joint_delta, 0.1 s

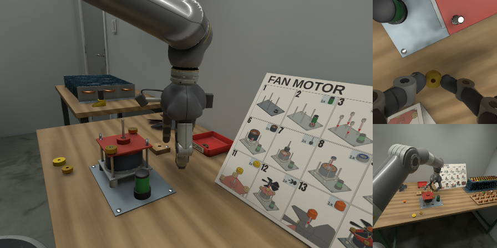R joints 49 51 2 61 -22 81 -125, 540 -514 869, 3 3 -100, 58 81 4, 18, tips 0 -24 175, 30 99 175, 0 17 177, -30 98 175. Torso joints 658. Camera 223 -852 1111, 66 67 -33, 73 -69 5

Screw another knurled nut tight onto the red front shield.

R495423486583516489572485t500508498i500498501m500488496r500500500
